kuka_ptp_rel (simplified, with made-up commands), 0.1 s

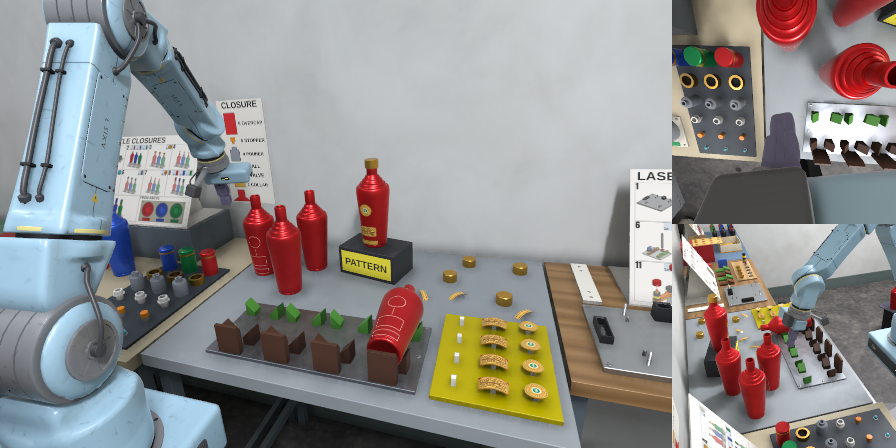R joints -3 24 12 103 -20 40 -1, 589 114 251, 32 6 -95, 21 -98 1, 0. Torso joints 496. Base. Camera -195 -453 500, 88 33 -34, 32 -94 -8

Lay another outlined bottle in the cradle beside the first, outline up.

PTP_REL {A1 0.39, A2 1.23, A3 0.36, A4 -1.93, A5 0.12, A6 -0.20, A7 -1.03}
GRIP(40.0)
